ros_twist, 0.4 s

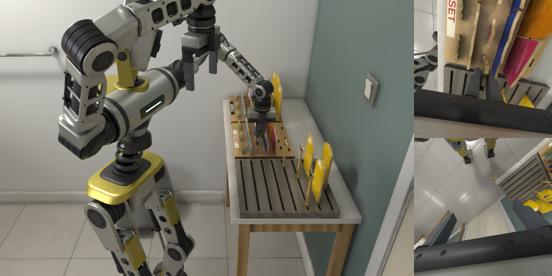R 279 1 558, 0 0 -100, 0 100 0, 110. L 279 483 115, 0 0 -100, 88 48 0, 12. Base. Camera 711 -759 927, -41 74 -54, 88 48 -1

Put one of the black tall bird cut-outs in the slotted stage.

right_twist: {linear: {x: 0.000, y: 0.000, z: 0.000}, angular: {x: 0.00, y: 0.00, z: 0.00}}
right_gripper: {position: 0.110}
left_twist: {linear: {x: 0.000, y: 0.000, z: 0.043}, angular: {x: 0.00, y: 0.00, z: 0.00}}
left_gripper: {position: 0.019}
cmd_vel: {linear: {x: 0.000, y: 0.000}, angular: {z: 0.000}}
